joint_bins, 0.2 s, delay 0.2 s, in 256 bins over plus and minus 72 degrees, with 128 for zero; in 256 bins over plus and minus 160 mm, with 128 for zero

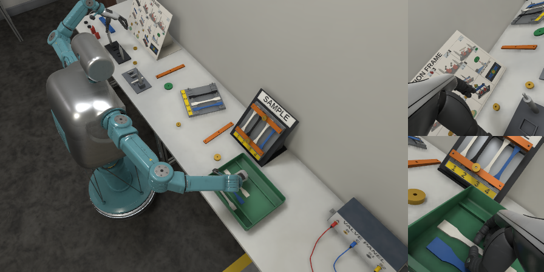R joints 82 91 -84 62 126 -55 -39, 431 -651 0, -7 18 -98, 100 1 -7, 0, tips 18 35 106, 19 56 108, 6 43 70. L joints -7 78 52 103 94 -88 -13, 428 503 172, 0 0 -100, -94 33 0, 96, tips 15 12 123, 21 -106 124, 4 -106 125. Torso joints 212. Base. Camera -35 -1043 1281, 32 45 -83, 81 -59 0

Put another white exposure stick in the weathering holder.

129 129 129 129 126 126 130 0 128 128 128 128 128 128 128 128 128 128 128 128 128 128 128 128 255 128 128 128 128 128 128 128 128 128 128 128 128 128
